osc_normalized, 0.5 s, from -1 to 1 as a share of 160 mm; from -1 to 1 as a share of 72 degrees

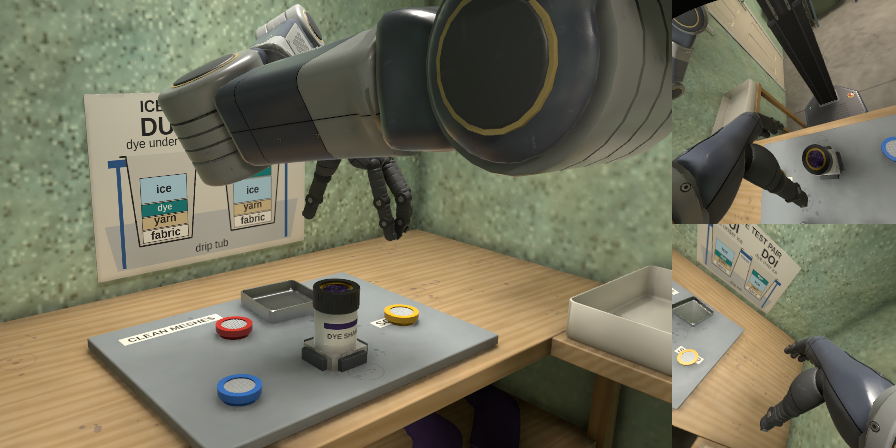R 485 -341 314, 0 0 -100, 100 0 0, 96, tips 15 -12 123, 21 106 124, 4 106 125, -13 107 122, -28 104 102. L 486 -13 198, 7 2 -100, 93 36 7, 96, tips 15 12 123, 21 -106 124, 4 -106 125, -13 -107 122, -28 -104 102. Base. Camera -96 501 398, 74 -62 -26, -64 -77 2

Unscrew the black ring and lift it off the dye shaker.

[0.000, 0.000, 0.000, 0.000, 0.000, 0.000, -1.00, 0.000, 0.000, 0.000, 0.000, 0.000, 0.000, 0.000, 0.000, 0.000, 0.000, 0.000, 0.000, 0.000, 0.000, 0.000, 0.004, 0.111, -0.026, -0.015, 0.046, -0.014, -1.00, 0.000, 0.000, 0.000, 0.000, 0.000, 0.000, 0.000, 0.000, 0.000, 0.000, 0.000, 0.000, 0.000, 0.000, 0.000, 0.000, 0.000, 0.000]
